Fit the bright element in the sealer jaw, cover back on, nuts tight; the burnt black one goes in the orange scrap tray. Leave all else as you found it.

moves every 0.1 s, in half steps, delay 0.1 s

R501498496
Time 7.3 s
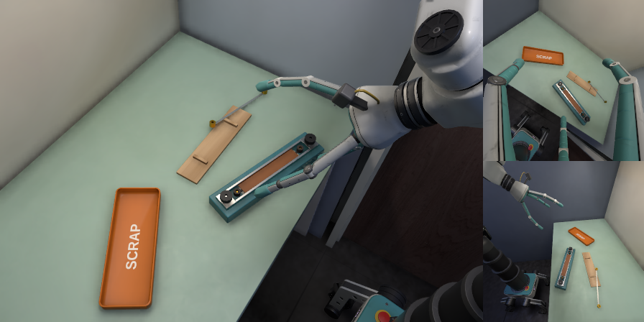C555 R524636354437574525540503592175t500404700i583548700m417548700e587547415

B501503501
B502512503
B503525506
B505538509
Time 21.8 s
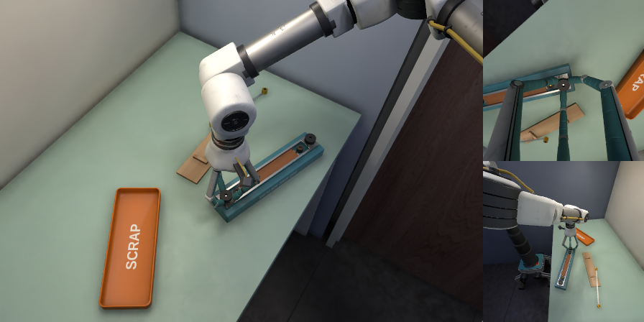C555 R502708373500600500400500509025t500481699i517508700m484509700e574593403

R501496496500552500500t500495500i505503500m495503500e503498501
R501498497500598500500t500494500
R501498497500632500500t500497500i503503500
R501498497500650500500t500499500e507502502
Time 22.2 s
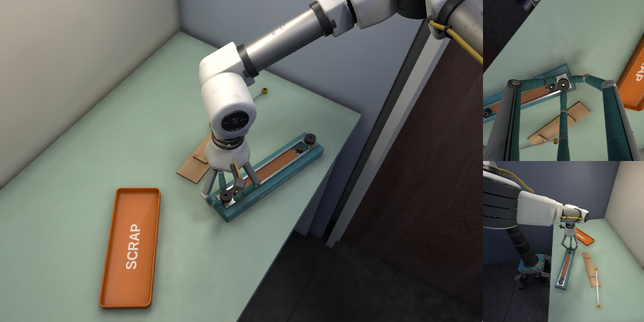C555 R502708373500600500405500531035t500476699i521511700m479512700e574593403

R501498497502658499500
R501498497502660499500
R501498497502662499500
R501498497501662502500e507504502
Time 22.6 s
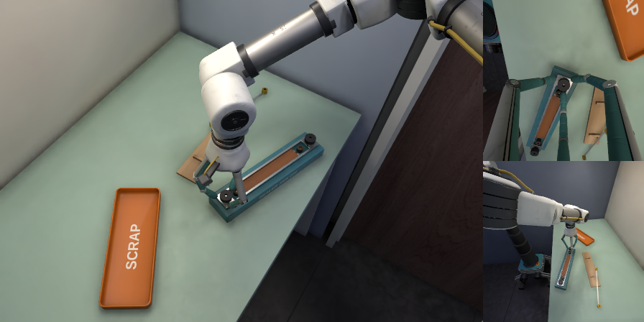C555 R502708373501600500458500591037t500475699i521513700m478512700e574593403

R501498497501662502500
R501498497501662502500
R501498497500662500500
R501498497500662500500e502508499
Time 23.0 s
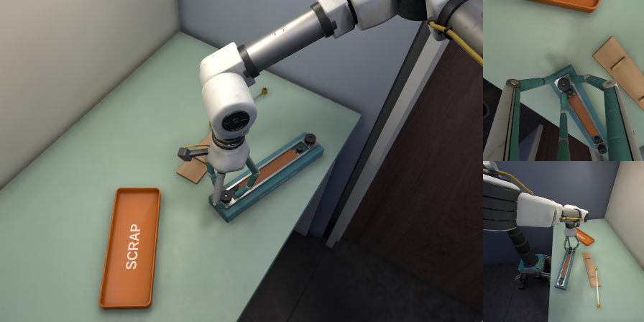C555 R502708373500600500542500591037t500475699i521513700m478512700e575594403

R501498497502662499500
R499498498502662499500
R499498496502662499500e504506501
R501498497500662500500
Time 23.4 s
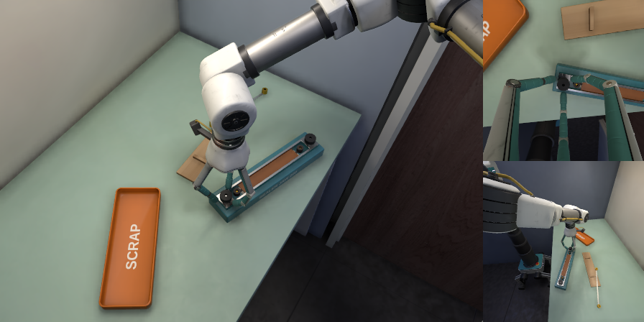C555 R502708373500600500597500526037t500475699i521513700m478512700e575595403

R501498497500662500500e507502502
R501498497500662500500
R501498497502660499500
R501498497502660499500
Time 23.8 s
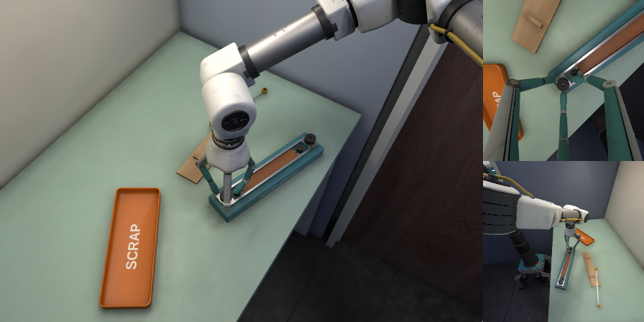C555 R502709373500600500582500443037t500475699i521513700m478512700e576596403

R501498497502662499500e504506501
R501496497501662502500
R499496496501662502500
R499498496500660500500e504506501
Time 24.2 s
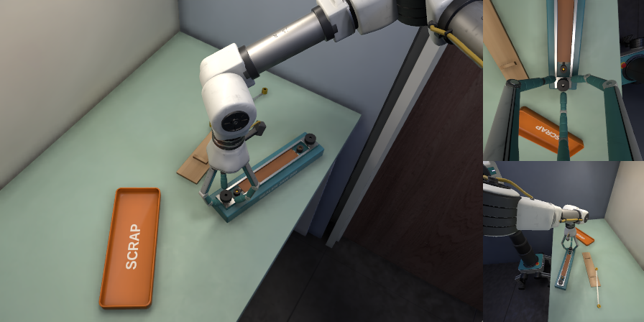C555 R502709373500600500510500400037t500475699i521513700m478512700e576597403

R501498497500648500500
R499498498500628500500
R501498497500588500500
hold
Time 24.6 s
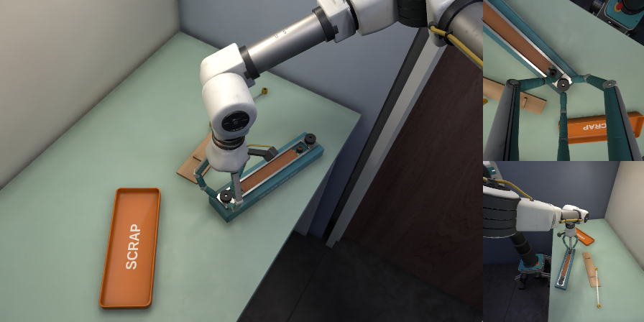C555 R502709373500600500435500424037t500475699i521513700m478512700e577597403

hold
hold
hold
hold
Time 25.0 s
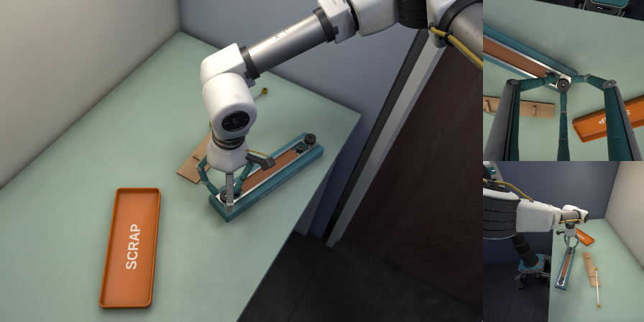C555 R502709373500600500420500440037t500475699i521513700m478512700e577598403

Rt500503500i497498500m503498500
R499498498502498499500t500505500i495497500m505497500
R499498498502496499500t500505500m505497500
R499498498500492500500t500505500i495497500m505497500
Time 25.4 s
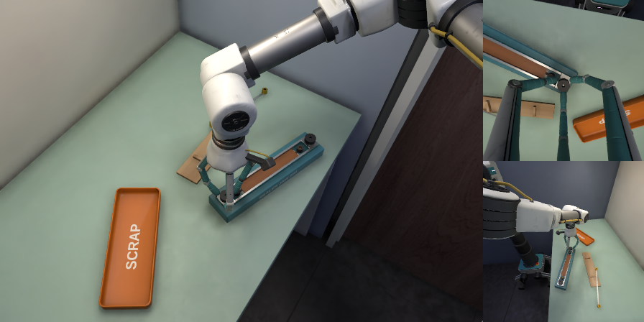C555 R502709373500600500420500440029t500479699i518510700m482510700e577598403

R499498498500488500500t500505500i495497500m505497500
R499498498500478500500t500501500i499499500m505497500
R499498498500440500500t500505498i492495497m508496497
R499498496500398500500t500512495i485491493m516492493e498494501
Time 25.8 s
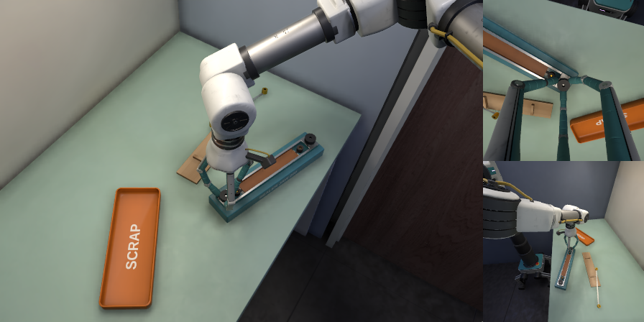C555 R502709373500600500426500433024t500481700i516510700m485508701e577598403

R501498497500366500500i484491494
R501496497500350500500
R501496496500344500500t500510497m515491494
R499496496500342500500t500511497i484491494m516491494e496492499
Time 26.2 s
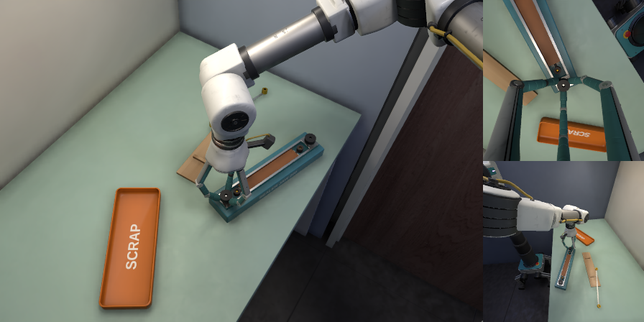C555 R502709373500600500485500401022t500483698i515509699m485509699e576597403

R499496496500340500500t500513496i482490493m518490493
R499496496500340500500t500515496i480489492m520489492
R501496496500340500500t500515495i479488491m521488491
R501496497500340500500e500496500
